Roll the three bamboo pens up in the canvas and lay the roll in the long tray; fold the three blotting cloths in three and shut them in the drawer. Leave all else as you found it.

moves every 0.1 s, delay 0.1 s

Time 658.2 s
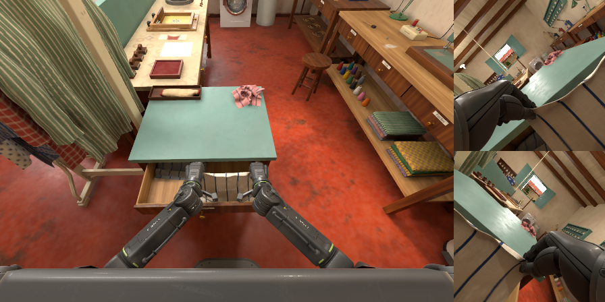C555 R528661339499589545498455589000t514531606i521541605m506539606r492536547l482535543e580623243 L476660338500589546501546411000t510463605i521460605m504457606r492464547l482465543e427624240 E500554

R500483489503500500500 L500483489503500500500
R500483489 L500483488
R500484488503500500500 L500483488503500500500
R500484488 L500484488
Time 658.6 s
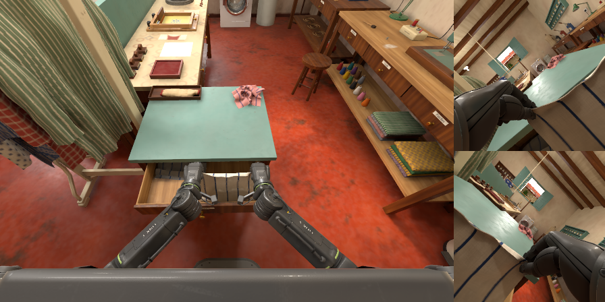C555 R528656336499588548498452588000t514531606i521541605m506539606r492536547l482535543e582623240 L476655335500588548501548412000t510463605i521460605m504457606r492464547l482465543e426624236 E500554

R500485488502500500500 L500485488502500500500
R500484488502500500500 L500485488502500500500
R500485487503500500500 L500486487503500500500
R500486487 L500486487e495498492
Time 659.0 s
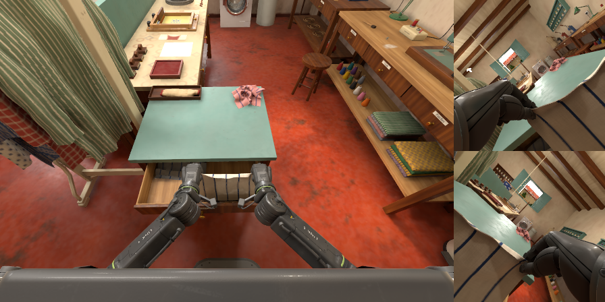C555 R528650332499587550498450587000t514531606i521541605m506539606r492536547l482535543e584622237 L476649331500586550501550414000t510463605i521460605m504457606r492464547l482465543e424623233 E500554

R500488488502500500500 L500488488502500500500e495498493
R500490490502500500500 L500490490e496498495
L500494494501500500500e499499496
Le500499498
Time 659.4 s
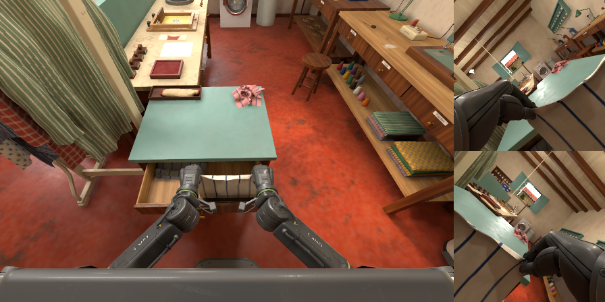C555 R528646329499585552498448585000t514531606i521541605m506539606r492536547l482535543e585622234 L476645328500585552501552415000t510463605i521460605m504457606r492464547l482465543e423623231 E500554

R500499499
hold
hold
hold
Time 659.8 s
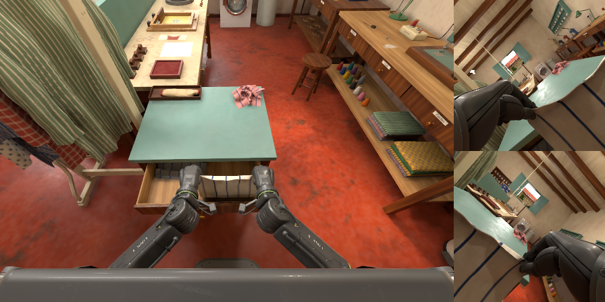C555 R529645328499585553498447585000t514531606i521541605m506539606r492536547l482535543e585622233 L476644327500585553501553415000t510463605i521460605m504457606r492464547l482465543e423623230 E500554

hold
R500501501 L500501501
R500504503 L500504503
R500507506499500500500e499501507 L500507506
R500509508e499501509 L500509508499499500500
